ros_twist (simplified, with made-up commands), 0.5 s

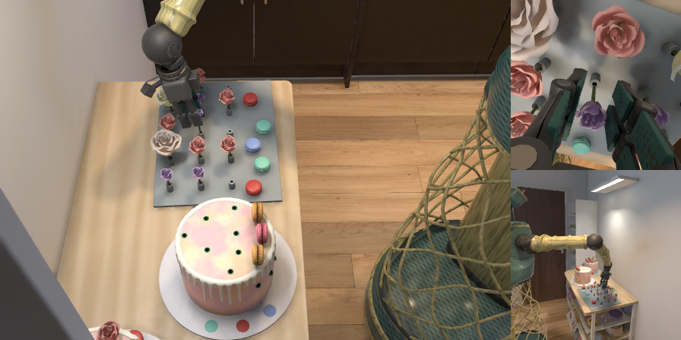R 580 -605 100, -15 11 -98, -53 -85 -1, 32. Camera 1009 277 1169, -34 -49 -80, -82 58 0

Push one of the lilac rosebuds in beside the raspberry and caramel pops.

twist: {linear: {x: 0.021, y: 0.044, z: 0.142}, angular: {x: -0.01, y: -0.01, z: 0.00}}
gripper: {position: 0.031}
